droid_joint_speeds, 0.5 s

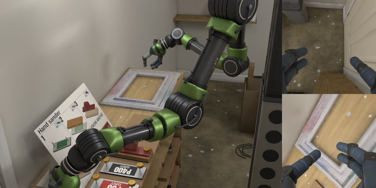R joints 26 -9 118 45 -63 105, 524 -341 1064, 49 -13 -86, -73 -61 -32, 28, tips 0 -24 145, 12 22 146, -12 22 147. L joints 54 27 72 23 -56 107, 481 771 1036, 2 48 -88, 100 -4 0, 78, tips 0 48 145, 12 -46 146, -12 -47 146. Torso joints 794. Base. Camera 40 1372 1781, 27 -85 -45, -96 -29 -3

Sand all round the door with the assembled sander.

[0.00, 0.00, 0.00, 0.00, 0.00, 0.00, 0.77, 0.000, 0.000, 0.000, 0.000, 0.000, 0.000, 0.000, 0.000, 0.000, 0.00, 0.00, -0.01, 0.00, 0.00, 0.00, 0.38, 0.000, 0.000, 0.000, 0.000, 0.000, 0.000, 0.000, 0.000, 0.000, 0.000, -0.009, -0.271, 0.002]
